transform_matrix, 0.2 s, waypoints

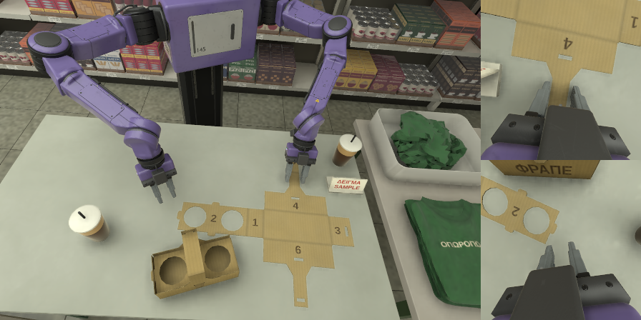R 574 -329 65, 34 4 -94, 11 -99 0, 30. L 644 93 17, 38 -20 -91, -47 -88 0, 43. Base. Camera 981 -317 767, -51 28 -81, 40 91 7
right matrix: 0.933 0.114 0.341 0.574 0.108 -0.993 0.036 -0.329 0.343 0.003 -0.939 0.065; gripper: 0.030
left matrix: 0.798 -0.471 0.375 0.644 -0.427 -0.882 -0.201 0.093 0.425 0.000 -0.905 0.017; gripper: 0.043
base: 0.000 0.000 0.000

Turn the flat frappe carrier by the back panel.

right matrix: 0.934 0.114 0.340 0.575 0.108 -0.994 0.036 -0.329 0.342 0.003 -0.940 0.065
left matrix: 0.799 -0.471 0.374 0.644 -0.426 -0.882 -0.200 0.093 0.425 0.000 -0.905 0.016; gripper: 0.033
